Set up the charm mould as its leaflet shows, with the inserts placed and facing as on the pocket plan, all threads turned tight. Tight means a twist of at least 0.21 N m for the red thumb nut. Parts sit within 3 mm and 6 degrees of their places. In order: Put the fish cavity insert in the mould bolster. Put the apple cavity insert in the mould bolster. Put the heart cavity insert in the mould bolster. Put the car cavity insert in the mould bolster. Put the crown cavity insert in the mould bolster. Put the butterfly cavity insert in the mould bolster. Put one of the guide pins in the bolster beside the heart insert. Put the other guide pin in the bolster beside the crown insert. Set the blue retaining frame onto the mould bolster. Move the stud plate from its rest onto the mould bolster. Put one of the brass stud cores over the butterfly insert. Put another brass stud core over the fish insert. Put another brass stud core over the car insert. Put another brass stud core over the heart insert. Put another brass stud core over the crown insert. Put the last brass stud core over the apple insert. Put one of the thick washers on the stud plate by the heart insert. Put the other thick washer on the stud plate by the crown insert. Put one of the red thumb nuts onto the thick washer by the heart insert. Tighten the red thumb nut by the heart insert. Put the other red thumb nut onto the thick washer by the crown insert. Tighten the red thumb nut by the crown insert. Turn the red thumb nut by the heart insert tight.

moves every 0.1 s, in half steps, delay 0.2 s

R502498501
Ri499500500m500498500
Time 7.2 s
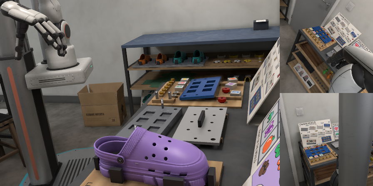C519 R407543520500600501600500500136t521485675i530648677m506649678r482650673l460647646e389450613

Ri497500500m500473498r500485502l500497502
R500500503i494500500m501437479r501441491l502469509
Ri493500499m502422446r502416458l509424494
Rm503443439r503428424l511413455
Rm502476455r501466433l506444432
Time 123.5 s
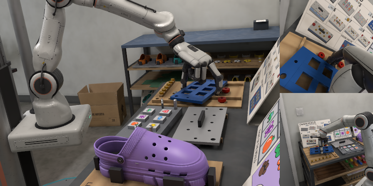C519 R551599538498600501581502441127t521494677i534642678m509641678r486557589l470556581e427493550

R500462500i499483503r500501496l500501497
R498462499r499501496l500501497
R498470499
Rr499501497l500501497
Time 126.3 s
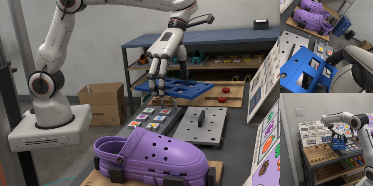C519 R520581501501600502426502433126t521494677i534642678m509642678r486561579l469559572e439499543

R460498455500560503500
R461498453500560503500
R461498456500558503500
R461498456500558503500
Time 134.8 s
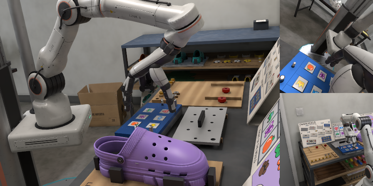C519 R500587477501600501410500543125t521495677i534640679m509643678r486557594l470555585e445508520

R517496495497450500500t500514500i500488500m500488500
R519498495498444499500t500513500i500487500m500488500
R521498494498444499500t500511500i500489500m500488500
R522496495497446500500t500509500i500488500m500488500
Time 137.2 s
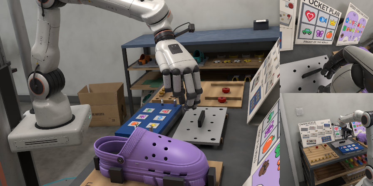C519 R529585468497600501540502408030t521541677i534592678m509592678r486557594l470556585e421492537

R519498492501448496500
R518496494501450496500
R516496493501452496500
R516496493501456496500
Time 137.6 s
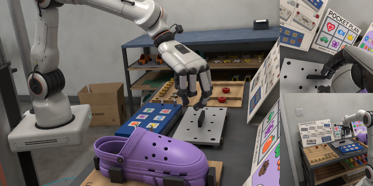C519 R534585467497600501573503432030t521541677i534592678m509592678r486557594l470556585e421493535

R515498494504458495500
R512506494503468497500
R507514495503482497500
R503514500503492497500
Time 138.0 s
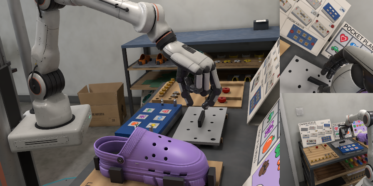C519 R537585466498600501590502457030t521541677i534592678m509592678r486557594l470556585e423494531

hold
hold
R497508500
R497520500
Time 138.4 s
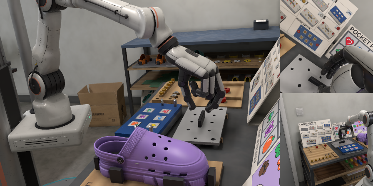C519 R538587465499600502594502466030t521541677i534592678m509592678r486557594l470556585e425495529

R500526500500502500500
R500526500
R499526502
R496522502
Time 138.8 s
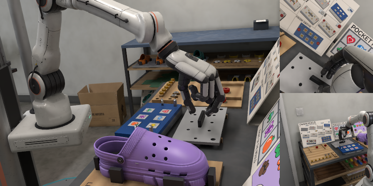C519 R538591465499600502594501465030t521541677i534592678m509592678r486557594l470556585e426495528

R497512500
hold
R499498502
R499498502
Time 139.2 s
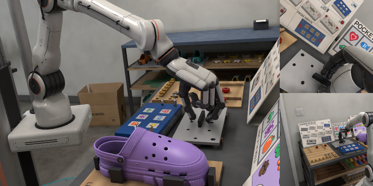C519 R538596465499600502594501465030t521541677i534592678m509592678r486557594l470556585e427496528

hold
hold
hold
R500498500
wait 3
Rt500505500i500494500m500495500
hold
Rt500505500i500493500m500494500
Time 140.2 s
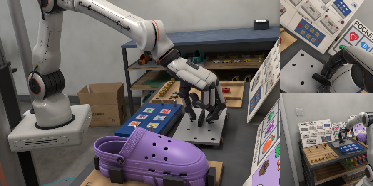C519 R538596465499600502594501465030t521541677i534592678m509592678r486557594l470556585e427496527

Rt500504500i500493500m500494500
Rt500504500i500493500m500495500
Rt500504500i500493500m500494500
Rt500504500i500493499m500494500
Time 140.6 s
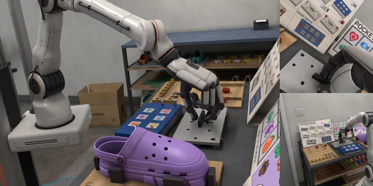C519 R538596465499600502594501465017t522546677i534585679m509585678r486557594l470556585e427496527

Rt500504500i500498499m500494500
Rt500505500m500500499
Rt500506498i499495498m499497498r500500499l500500499
Rt501517494i498489497m499491495r500500496l500500497
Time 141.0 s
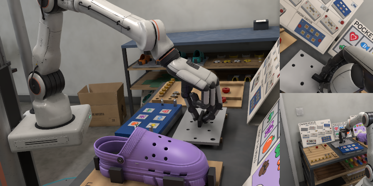C519 R539596465499600502594501465007t522550677i534579679m509579679r486557594l470556585e427496527

Rt503527489i496483494m499485493l501500496
R499490502t503530488i496483494m499485493r500500496l501501496
R497478500i496483494m499485493r500500496l501501496
R500466500r500500496
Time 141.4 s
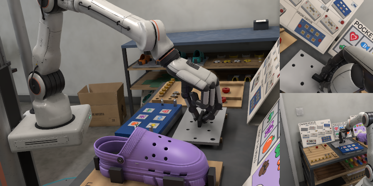C519 R538596465499600502594502465004t521552676i534577678m509578678r486557590l470556581e427496527

R500460500r500501496l501501497
R500464500r500501496l500501497
R499478502
Rr500501496l500501497
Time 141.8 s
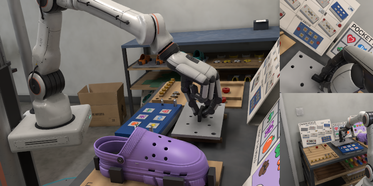C519 R539591465499600502594501465004t521552676i534577679m510578678r486557586l470557578e426496528

R497494500
Ri496484493r500501497l500501497
R497482500r499502498l500501498
R499464502
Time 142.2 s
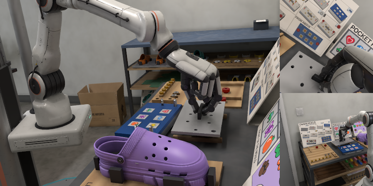C519 R539590465499600502594501465004t521552676i534577679m510578678r486558582l469558574e425495528

R489446504500502500500
R470434509500504500500t504530488r500502499
R442442518500506497500
R413466525500506497500
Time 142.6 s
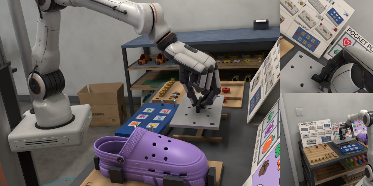C519 R536581466499600502593501463004t521552676i534577678m510578678r486560580l469559573e421493531

R397490532500508497500
R391496533500510497500
R395496531501510498500
R402496529502508501500
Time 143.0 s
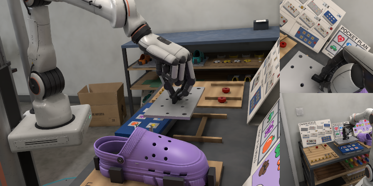C519 R519577471503600501591497458004t521552676i534577678m510578678r486561580l469559572e408489540

R424506521502506501500
R457522512
R486526504
R497512500
